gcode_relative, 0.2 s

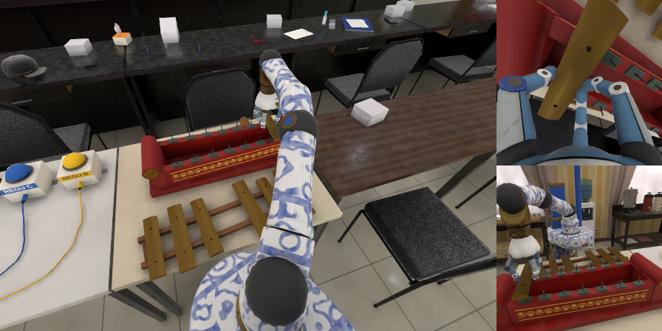R 563 -391 167, 1 1 -100, 32 95 2, 28, tips 0 -45 146, 7 8 141, -6 8 141. Base. Camera 4 104 755, 53 -39 -75, -59 -81 0

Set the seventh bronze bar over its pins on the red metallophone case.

G91 G1 X0.2 Y-0.3 Z-0.5 A0.0 B0.0 C0.0 S13.7
